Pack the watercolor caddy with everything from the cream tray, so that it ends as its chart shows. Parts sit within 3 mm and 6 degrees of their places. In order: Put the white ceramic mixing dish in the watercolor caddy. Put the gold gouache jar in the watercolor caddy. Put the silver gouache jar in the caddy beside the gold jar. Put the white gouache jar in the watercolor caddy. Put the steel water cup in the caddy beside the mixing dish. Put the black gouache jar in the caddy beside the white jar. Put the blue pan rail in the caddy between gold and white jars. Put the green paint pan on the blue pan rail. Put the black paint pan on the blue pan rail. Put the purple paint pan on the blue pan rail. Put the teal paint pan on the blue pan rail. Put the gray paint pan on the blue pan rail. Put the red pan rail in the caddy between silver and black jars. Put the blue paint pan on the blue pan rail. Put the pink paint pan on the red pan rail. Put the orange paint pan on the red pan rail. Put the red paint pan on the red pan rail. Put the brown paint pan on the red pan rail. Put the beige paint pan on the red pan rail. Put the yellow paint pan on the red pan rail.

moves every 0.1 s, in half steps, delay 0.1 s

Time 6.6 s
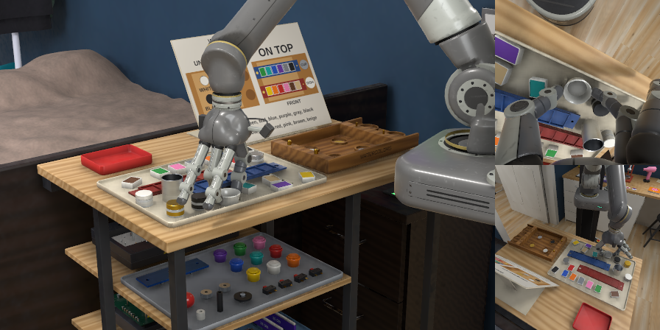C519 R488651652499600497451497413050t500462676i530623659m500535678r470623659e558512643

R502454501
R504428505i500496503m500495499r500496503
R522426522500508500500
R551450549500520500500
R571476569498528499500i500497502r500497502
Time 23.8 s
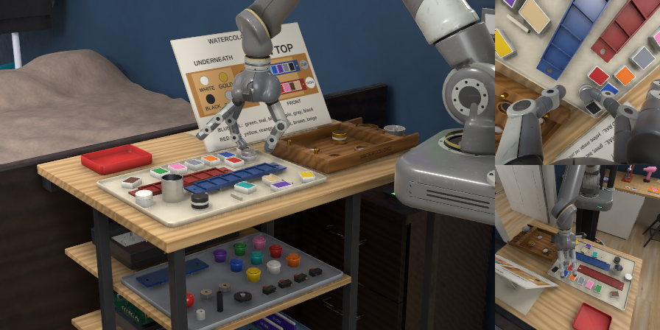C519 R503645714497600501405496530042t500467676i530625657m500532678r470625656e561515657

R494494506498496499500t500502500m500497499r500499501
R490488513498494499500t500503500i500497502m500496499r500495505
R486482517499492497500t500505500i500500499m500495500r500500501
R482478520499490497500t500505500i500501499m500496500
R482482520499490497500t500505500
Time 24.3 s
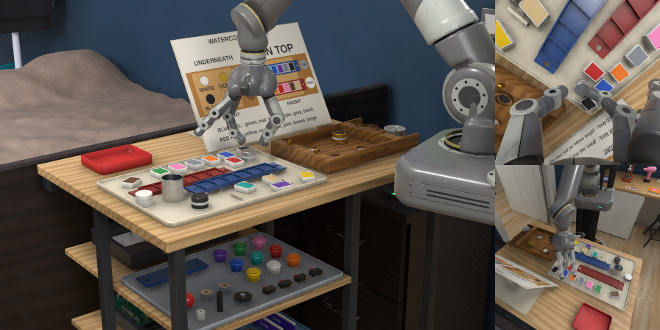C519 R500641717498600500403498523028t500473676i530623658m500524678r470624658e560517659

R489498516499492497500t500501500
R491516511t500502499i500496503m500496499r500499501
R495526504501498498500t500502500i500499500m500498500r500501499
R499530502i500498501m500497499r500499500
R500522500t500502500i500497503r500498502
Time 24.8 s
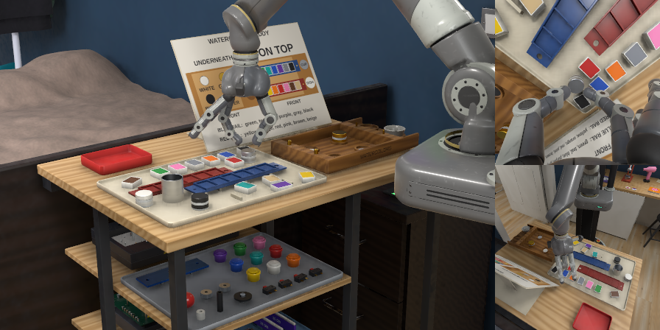C519 R498645720500600500402500519021t500476675i530623658m500521677r470623659e556521662

R500514500t500501500i500502499m500499500r500502498
Rt500501500i500499502m500498500r500502498
Ri500502498m500501501r500504496
Rt500502500i500497503m500499500r500501499
Ri500497503m500499500r500501499
Rt500503501i500502498m500497501r500505495
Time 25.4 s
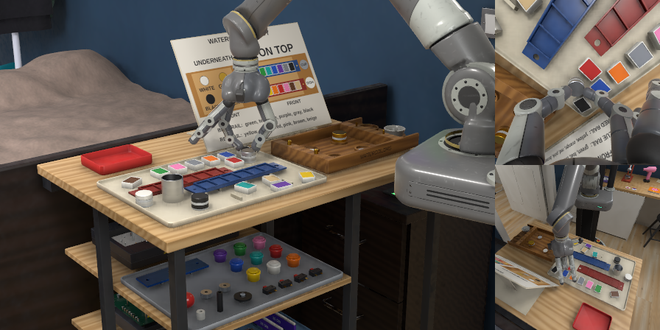C519 R498647720500600500402500519019t500478675i530622659m500520677r470619662e556521663

Rt500504501m500497501
Rt500504500m500496500
Rt500506500m500495500
R500502500t500506500m500495500
Rt500501500m500499500
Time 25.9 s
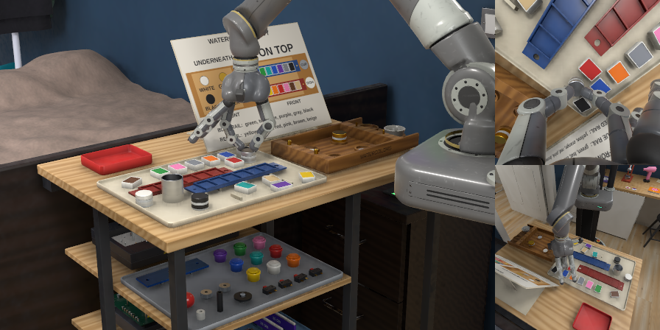C519 R498646720500600500402500519010t500482677i530624657m500516679r470619662e556521663

Rt500503498i500497502m500496498r500504497
Ri500494505r500502498
R500500500i500494505r500500499
R500490500r500498501
R500476500i500495504r500494504
R500450500i500495504
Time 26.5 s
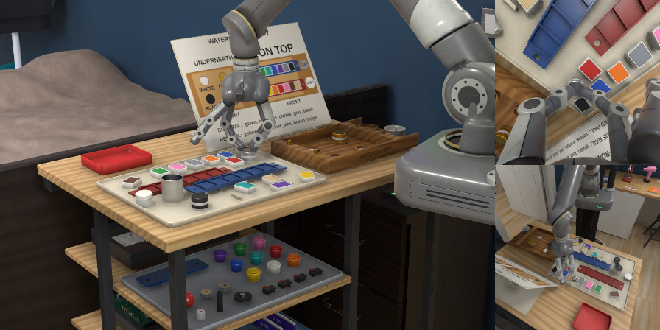C519 R498645720500600500402500519011t500482676i530618662m500516678r470619661e557520662

R506432501
R535432508500502500500i500497502r500497502
R567446515500504500500
R593468522500504500500
R604490524498504499500
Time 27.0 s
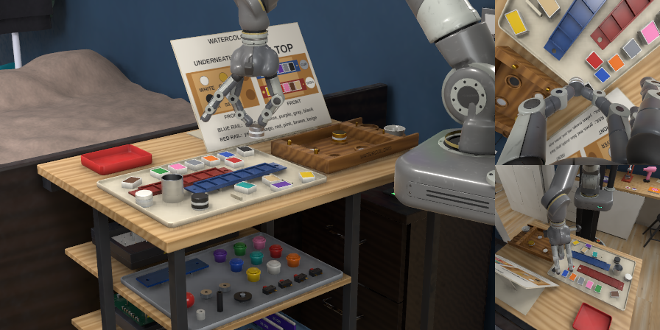C519 R506630722500600501402500520011t500482676i530613666m500516678r470614665e565513658

R606500523498504499500
R606500523498506499500
R606498523
R606500523501504498500
R608500524501506498500
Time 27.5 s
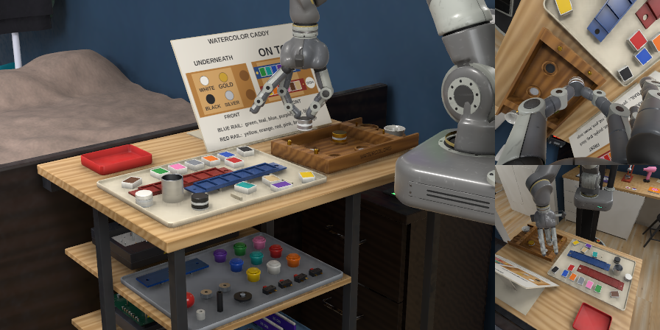C519 R535629728499600500403499524011t500482676i530613666m500516678r470613665e579506656

R608500524498506499500
R605508524498504499500
R597518522500504500500
R567538515
R533556507501502498500
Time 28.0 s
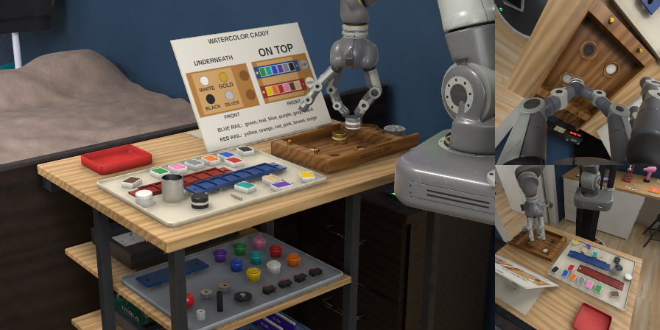C519 R567632734499600500404499529011t500482676i530613666m500516678r470613665e589505659

R511552501
R502532501
R500512500
hold
R498500499
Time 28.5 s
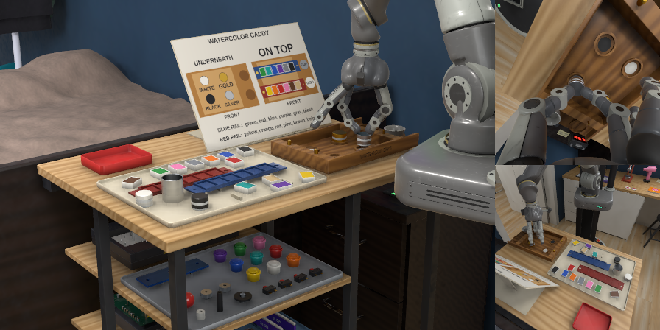C519 R569642735500600500404500529011t500482676i530613666m500516678r470613665e587507663

hold
hold
R501504498
R501508498
R500510500
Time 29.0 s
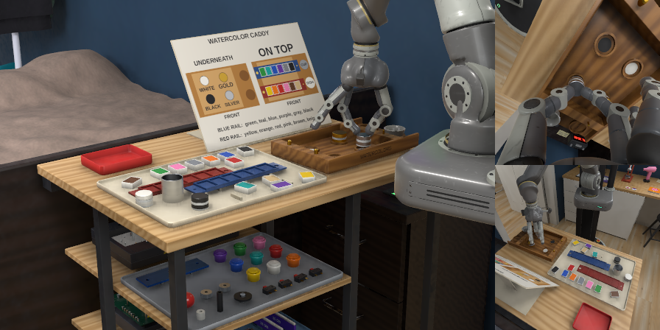C519 R569642735500600500404500529011t500482676i530613666m500516678r470613665e587507663

R500510500
R500510500
R500510500
R500506500
hold
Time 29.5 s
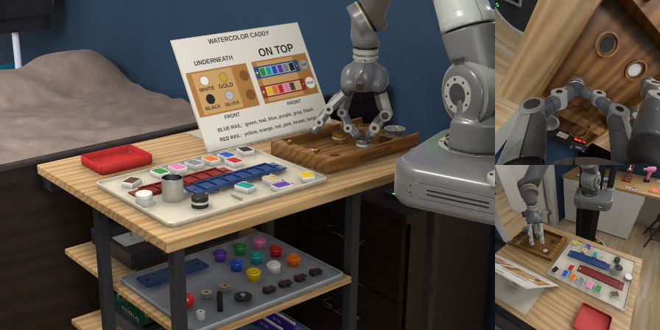C519 R569645735500600500404500529011t500482676i530613666m500516678r470613665e586508665

hold
Rt500502499r500500501
R500498500t500499500i500503498m500499499r500503499
Rt500494500i500508494m500505500r500507495
R500494500t500491500i500510492m500509500r500510492
R500482500t500491500i500509493m500509500
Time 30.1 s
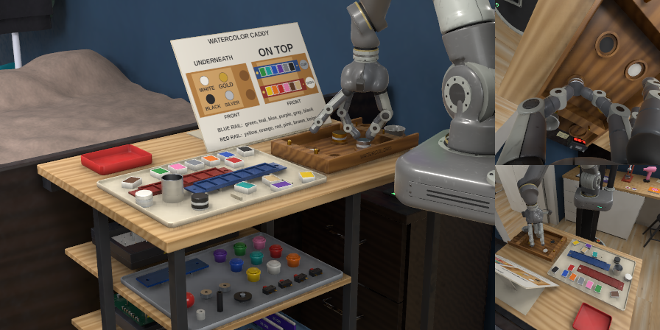C519 R569644735500600500404500529018t500478676i530619661m500520678r470619662e586508664

R496470495m500506500
R472462480500502500500
R445462463500504500500
R424474448500506500500
R412490440500506500500
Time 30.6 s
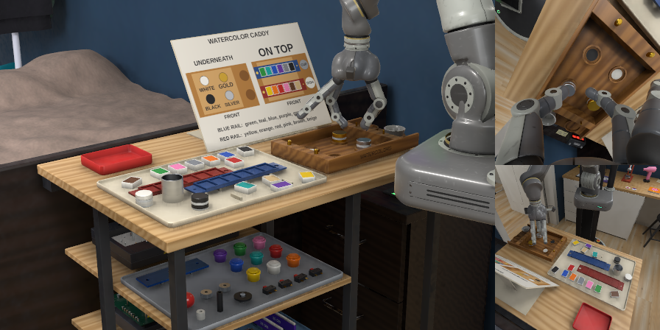C519 R561636729500600501405499532030t500472676i530625657m500525678r470624657e587505658

R411498439498506499500
R409498438499506502500
R409498438499506502500
R410498436499506502500
R411498439499506502500e468502475
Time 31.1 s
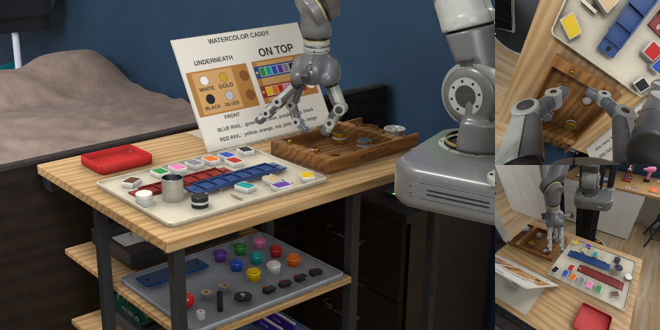C519 R533635710499600501407499538030t500472676i530625657m500525678r470624657e580503649

R411498439499506502500e467504477
R409498438499506502500
R411500439502506501500
R411498439502506501500
R410498436499506502500
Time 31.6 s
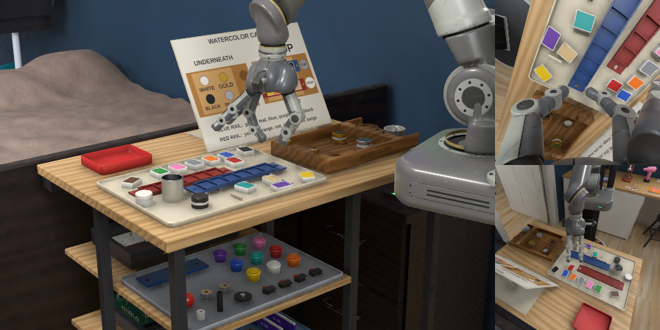C519 R510635695499600501410499543030t500472676i530625657m500525678r470624657e572505644

R411498439499506502500
R411498439501506503500
R411498439501506503500
R409498438499506502500
R411500439499506502500
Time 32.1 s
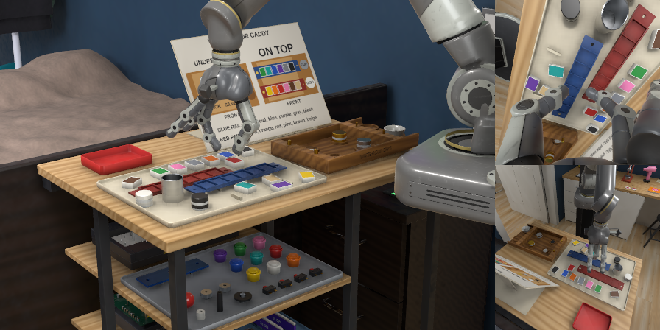C519 R485634678498600501413498549030t500472676i530625657m500525678r470624657e560509640

R411500439501506503500
R412498437501506503500
R410498436501506503500
R411500439501506503500
R412506440499506502500
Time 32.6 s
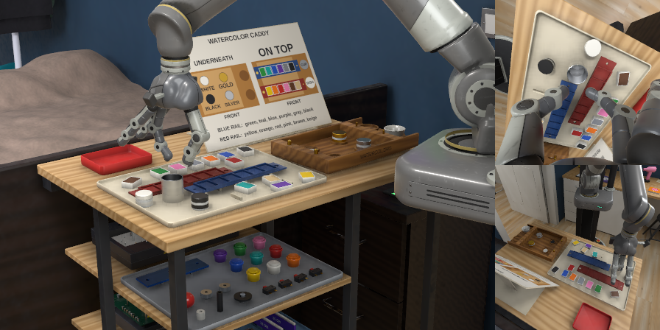C519 R459634660498600502416497554030t500472676i530625657m500525678r470624657e547518634

R427528450499506502500
R448548466
R473548483
R493536496501500503500
R502518501
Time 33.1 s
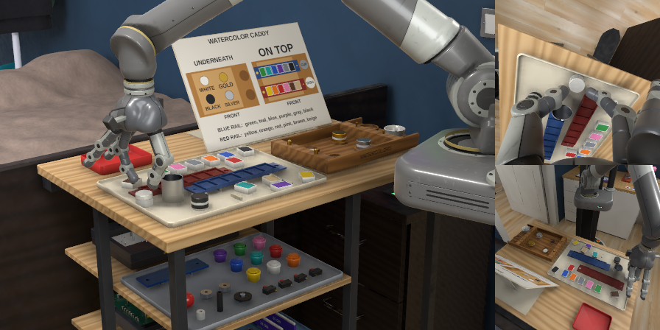C519 R445644650498600502418497557030t500472676i530625657m500525678r470624657e533531630

hold
hold
R501500503
hold
hold
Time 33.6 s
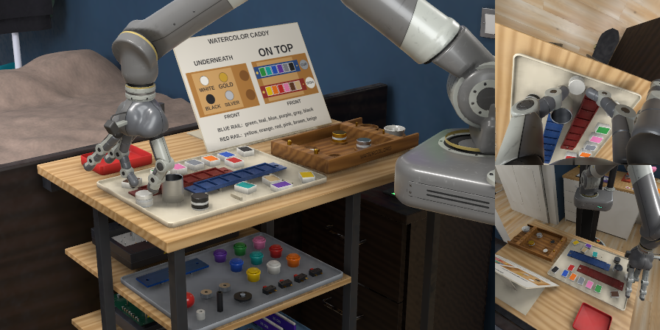C519 R445645651497600502418496557030t500472676i530625657m500525678r470624657e533531630

R500502500t500494500m500506500
R500506500
R500512500
R502516501
R502518501
R500518500
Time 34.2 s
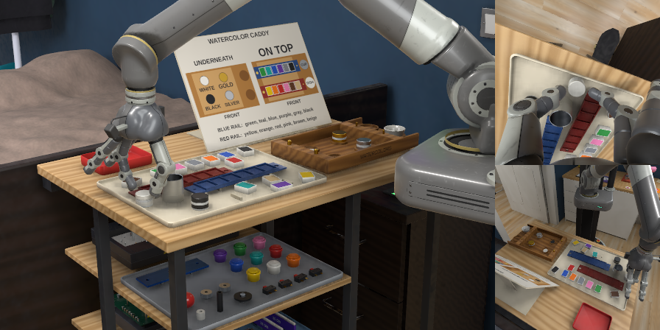C519 R445648651497600502418496557041t500467676i530625657m500531678r470624657e532532631

R500514500
R500508500
hold
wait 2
Rt500505500m500495500
hold
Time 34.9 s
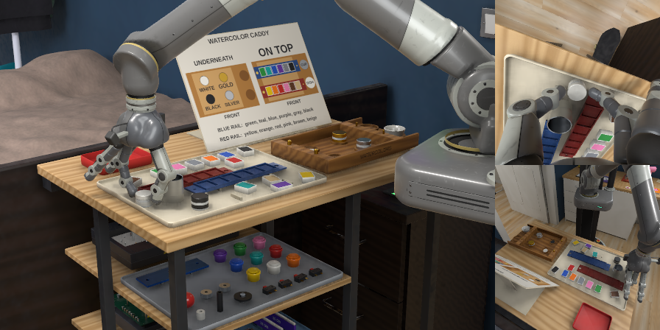C519 R445650651497600502418496557041t500466676i530625657m500531678r470624657e531533631

Rt500505500m500495500
Rt500505500m500495500
Rt500501500m500495500
Rt500502499i500499501m500496499r500499500
R500492500t500502499i500496503r500497502
R500480500i500495504r500496503
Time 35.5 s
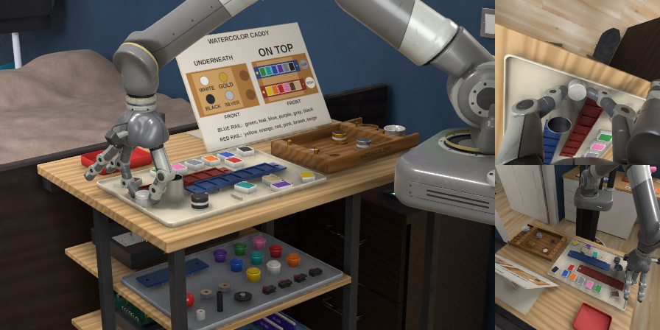C519 R445650651497600502418496557032t500471676i530625657m500526679r470624658e531533631

R500456500i500495504r500494505
R502428501i500493505
R517420514i500494505r500494505
R546438541
R568466563
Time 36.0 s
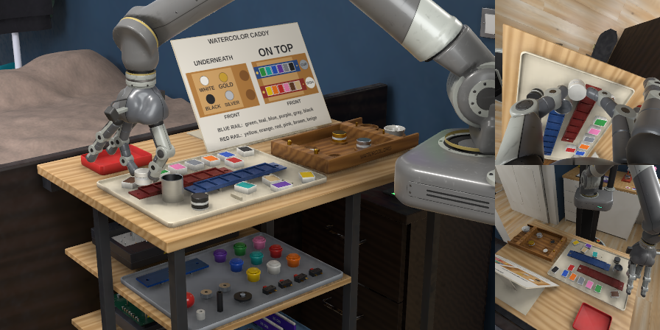C519 R446636652496600502418496557032t500471676i530616664m500526678r470617663e537527630

R576488572i500498501r500498502
R580498574
R582500575
R582500575r500502498
R580500574r500504497
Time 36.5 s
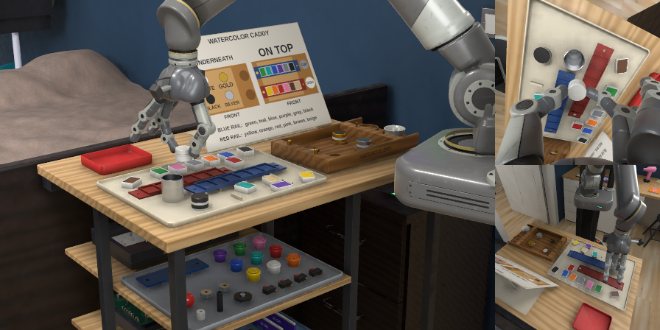C519 R467632671496600502418496557032t500471676i530613666m500526678r470614666e550516637

R580502574
R580502574r500500499
R580500574r500500499
R580500574
R580500574r500497502
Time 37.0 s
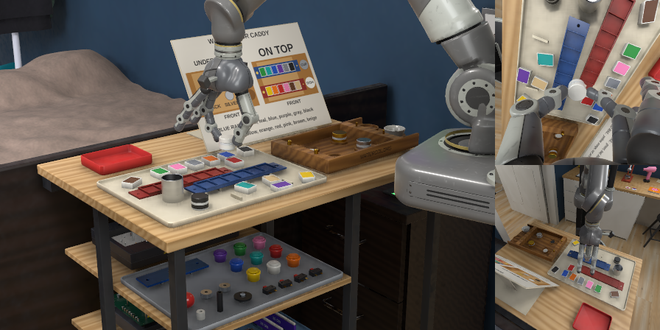C519 R490632692496600502418496557032t500471676i530613666m500526678r470615664e562510644

R581500573
R582500575
R582502575
R580502574
R580500574
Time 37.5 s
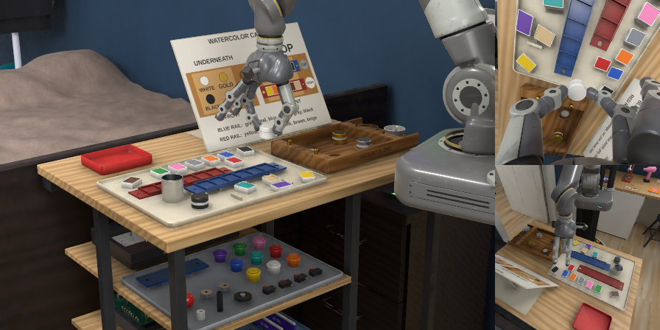C519 R515633714497600502418496557032t500471676i530613666m500526678r470613666e572508652

R580502574501502498500
R580506574
R568524563e502512533
R547552542e489522535
R522560522e486522533
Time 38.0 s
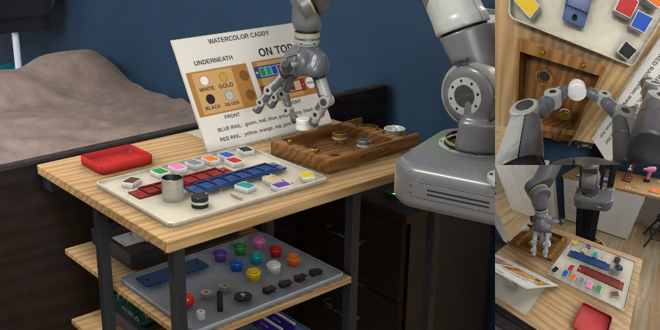C519 R535637733497600502418496558032t500471676i530613666m500526678r470613666e574511662

R509546509e487518523
R502526501
hold
hold
hold
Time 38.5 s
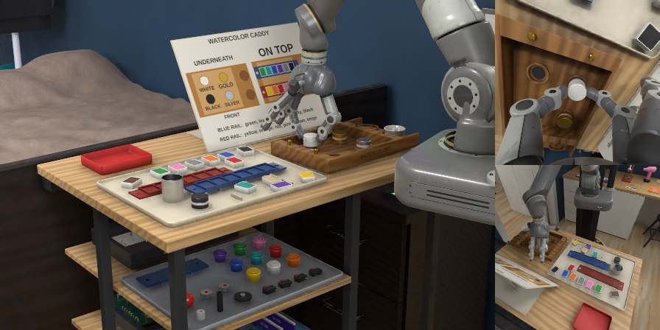C519 R537645735497600502418497558032t500471676i530613666m500526678r470612666e572513665

R500500500
R500502500
R501506498
R501510498
R500510500
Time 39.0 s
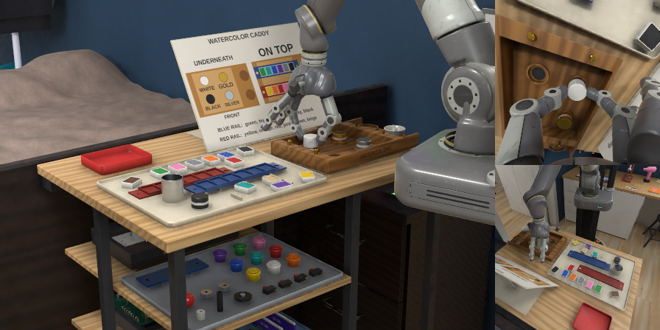C519 R537647735497600502418496558032t500471676i530613666m500526678r470612666e572514665

R500510500
R500510500
R500508500
hold
hold
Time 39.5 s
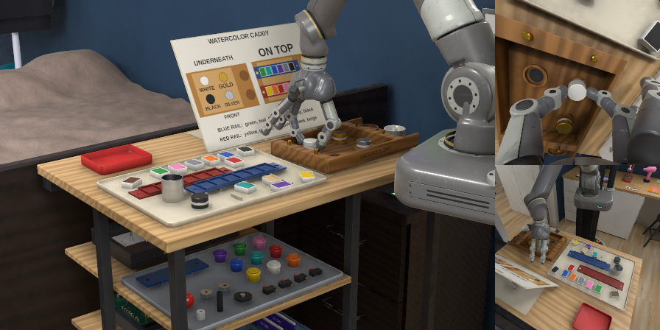C519 R537649735497600502418497558031t500471676i530613666m500526678r470612666e571514666

hold
Rt500501500m500499500
R500498500t500501500m500499500
R500496500t500498500m500502500
R500494500t500497500m500503500
R500486500t500495500m500504500
R498476499i500503498m500505500r500503498
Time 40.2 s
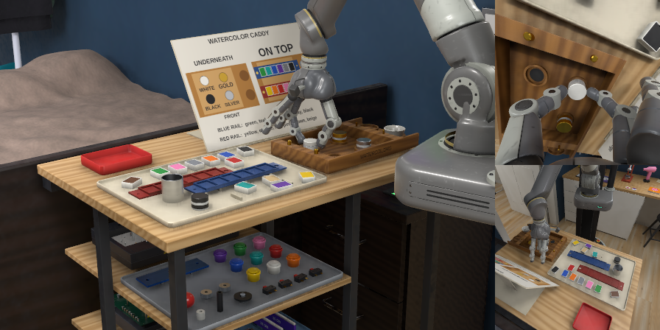C519 R537648735497600502418496558036t500469676i530613666m500528678r470612666e571514666

R488458489i500507495r500508495
R473448474i500509493r500509493
R450460449i500508494r500508493
R433482431i500505495r500505495
R424494423r500504497
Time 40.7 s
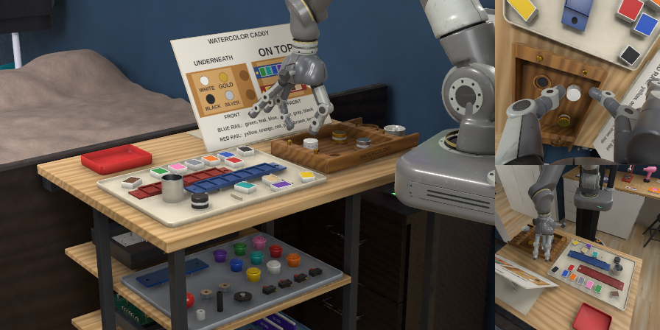C519 R529638727497600503419496558043t500465676i530623659m500532678r470621659e573510659

R422496422i500501499
R422496422i500505496
R422496422i500505496
R422496422
R424496423
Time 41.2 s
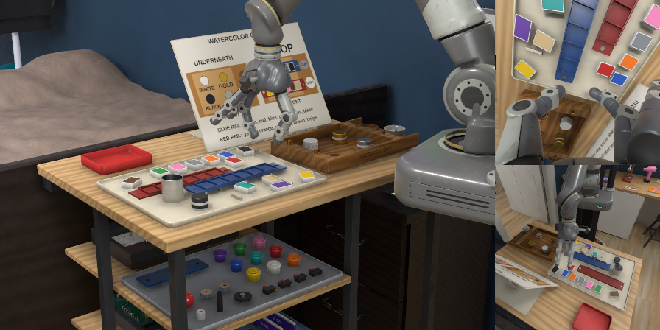C519 R507637705498600503419496558043t500465676i530625657m500532678r470625657e567509649

R424496423497498501500
R422496422
R424498423
R422498422500500500500
R422496422
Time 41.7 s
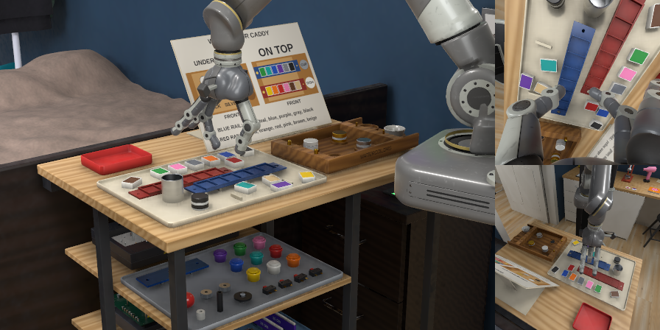C519 R486636684498600502418497557043t500465676i530623658m500532678r470625657e559511642

R422496422
R424496423
R426500427
R435514436
R450528449
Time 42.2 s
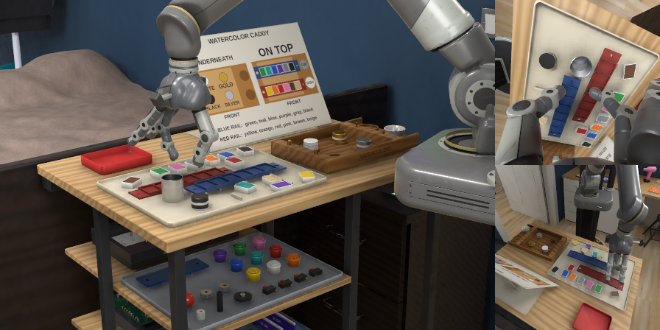C519 R463636661498600502418497557043t500465676i530623658m500532678r470625657e546518634

R473532474
R492526493
R502514501
R502504501
hold
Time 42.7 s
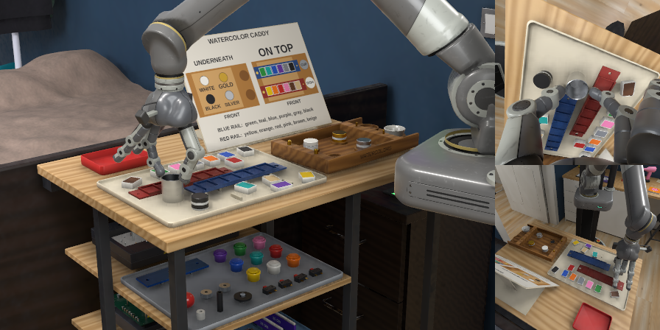C519 R459642658498600502418497557043t500465676i530623658m500532678r470625657e542522633

hold
R500504500t500497500m500504500
R500510500t500496500
R500518500
R500524500
R502520501
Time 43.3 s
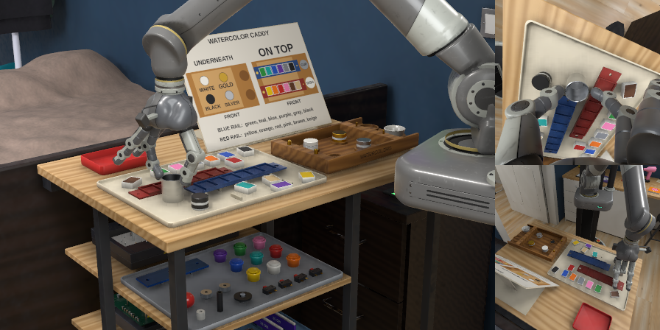C519 R459645658497600502418497557050t500462676i530623658m500536678r470625657e541523633

R502514501
hold
R500502500
hold
hold
Rt500506500m500494500
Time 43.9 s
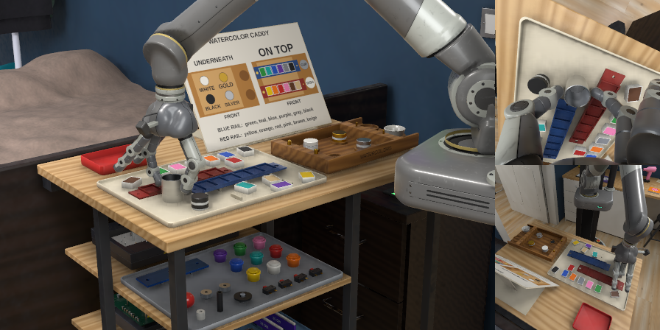C519 R459647658497600502418497557051t500462676i530623658m500536678r470625657e540524633

hold
hold
Rt500501500m500494500
Rt500503499i500500499m500495498r500499501
Ri500498502m500495498r500496503
R500494500t500505499i500496503m500494498r500495505
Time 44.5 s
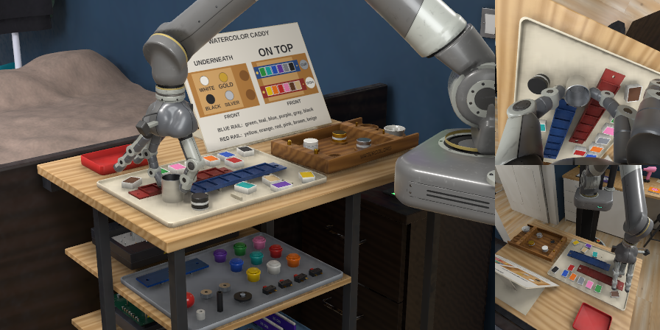C519 R459647658497600502418497557042t500465676i530623659m500531679r470625657e540524633

R500484500i500497502r500495504
R500464500r500493505
R500442500
R514432512i500503497r500494505
R537436537i500504497r500495503
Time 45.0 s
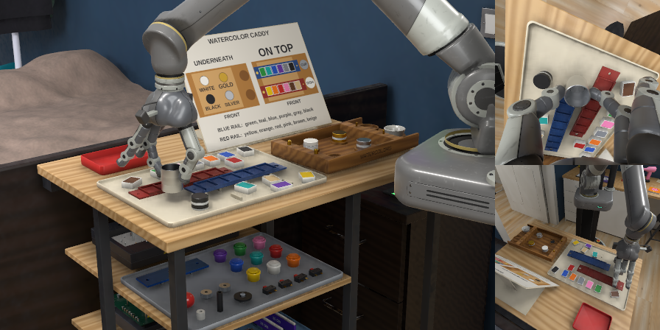C519 R459640658497600502418497557041t500466676i530613667m500531678r470615664e543521633

R559456558
R573480570r500499501
R578496573r500500501
R578500573
R579500576r500501499e534482517
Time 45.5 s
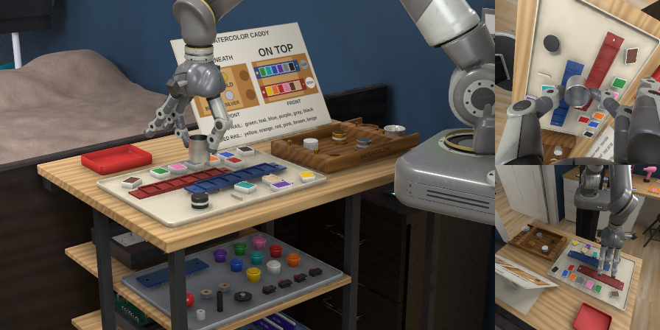C519 R478630675497600502418496557041t500466676i530614666m500531678r470613667e558511638

R579500576r500504496
R579500576
R579498576
R579498576
R579500576
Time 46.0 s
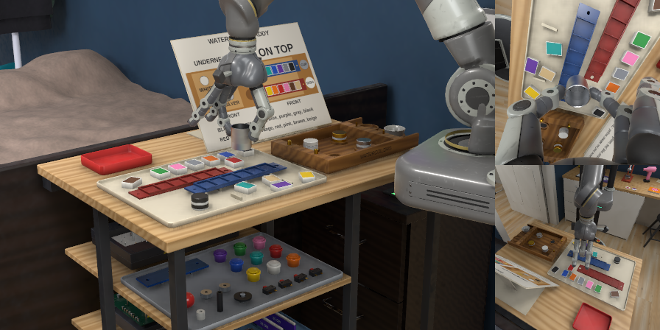C519 R500630696497600502418497557041t500466676i530614666m500531678r470611668e568507644

R579500576
R579500576
R580500574
R580500574
R579498576
